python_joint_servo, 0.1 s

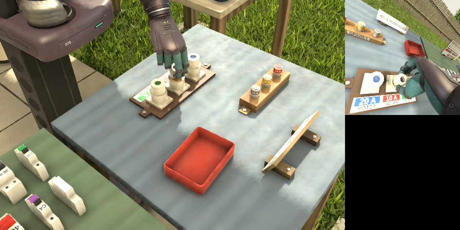R joints -85 63 -84 127 -103 -33 169, 456 73 72, 0 0 -100, 87 -50 0, 27, tips 14 25 124, 24 67 125, 6 67 125, -10 40 62, -21 40 56. Torso joints 683. Camera 937 -513 659, -46 54 -71, 79 62 -5
arm.servo_j([-1.491, 1.091, -1.474, 2.211, -1.795, -0.578, 2.949])
arm.gripper.move(0.027)
arm.move_thumb(0.014, 0.025, 0.124)
arm.move_index(0.024, 0.067, 0.125)
arm.move_middle(0.006, 0.067, 0.125)
arm.move_ring(-0.010, 0.040, 0.062)
arm.move_little(-0.021, 0.040, 0.056)
torso.move(0.683)

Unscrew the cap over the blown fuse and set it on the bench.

arm.servo_j([-1.444, 0.955, -1.416, 2.250, -1.610, -0.500, 2.542])
arm.gripper.move(0.012)
arm.move_thumb(0.018, 0.050, 0.116)
arm.move_index(0.023, 0.054, 0.121)
arm.move_middle(0.006, 0.054, 0.120)
arm.move_ring(-0.010, 0.040, 0.060)
arm.move_little(-0.021, 0.040, 0.055)
